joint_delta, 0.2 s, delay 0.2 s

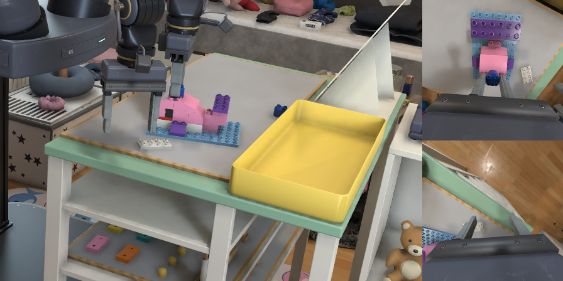R joints -5 43 -34 96 4 39 27, 473 -364 75, 0 0 -100, -76 -65 0, 74. L joints -35 68 7 70 -26 57 70, 474 -159 97, 1 0 -100, 27 -96 0, 31. Torso joints 535. Base. Camera 1007 -1461 545, -30 88 -37, 92 36 12

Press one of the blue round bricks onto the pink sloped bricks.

R500500500500500500500500 L499502500499500499501515 B500500500
